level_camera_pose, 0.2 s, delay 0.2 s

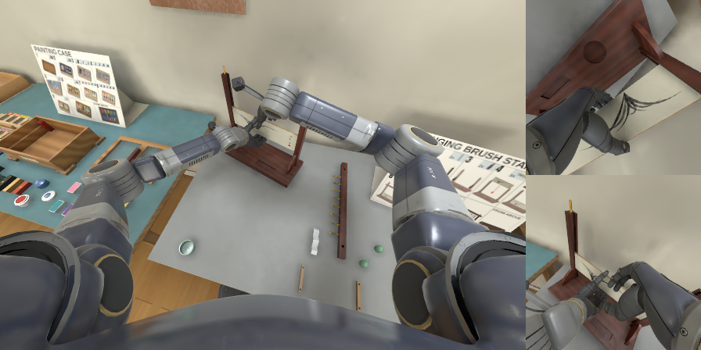R -8 415 486, -31 94 15, 29 -5 95, 28, tips 15 26 124, 24 68 125, 6 68 125, -10 40 66, -21 39 60. L -16 522 578, 57 -1 82, 0 -100 -1, 85, tips 15 2 124, 20 -98 125, 3 -97 125, -13 -98 122, -28 -93 108. Base. Head 0 57. Camera 675, 0 84 54, 100 0 0
R498604371469594515529495595028t500500500i500500500m500500500r500500500l500500500 L496631394557499582500400499085t500500500i500500500m500500500r500500500l500500500 B500500500 E500500

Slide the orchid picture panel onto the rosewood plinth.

R500610383489599508546498589028 L496635394557499582500400499070t500487501i500509501m500503500r500501500l500499500 E500499
